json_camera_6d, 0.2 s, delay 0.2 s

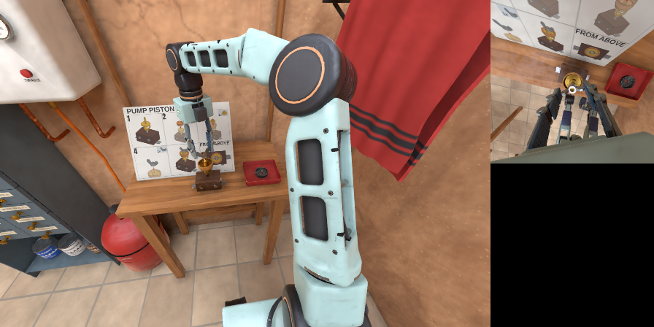R -152 -51 623, 0 76 65, 79 -40 47, 52. Base. Camera 557, 0 -75 -66
{"arm": {"position": [-0.152, -0.051, 0.623], "rotation": [-0.618, -0.512, 0.596, 0.786, -0.403, 0.469], "gripper": 0.052}, "base": [0.000, 0.000, 0.000]}

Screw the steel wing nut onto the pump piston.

{"arm": {"position": [-0.150, -0.046, 0.628], "rotation": [-0.620, -0.512, 0.594, 0.784, -0.404, 0.471], "gripper": 0.044}, "base": [0.000, 0.000, 0.000]}
